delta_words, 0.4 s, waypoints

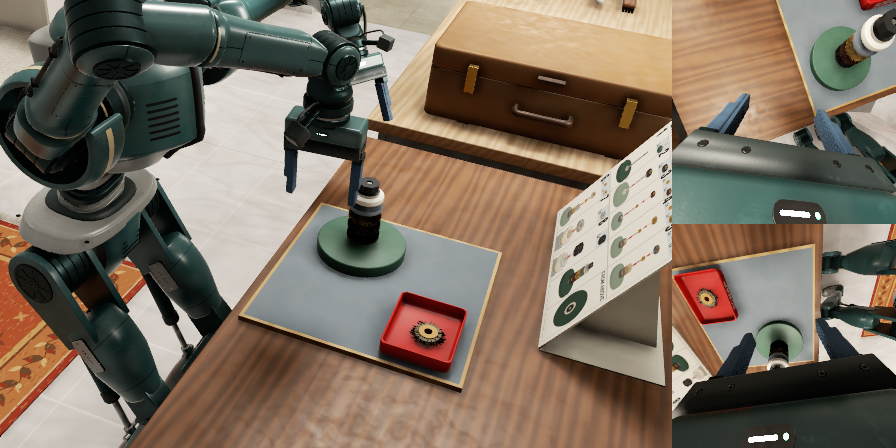R 27 568 893, 1 100 1, -97 1 26, 85. L 113 615 1225, 32 87 -38, -78 1 -63, 91. Base. Camera 1636, 5 57 82, 100 -8 0

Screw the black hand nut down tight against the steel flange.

R left 30 up 1 near 44 tipleft 1 open 5 L right 0 tipaway 0 B500500500
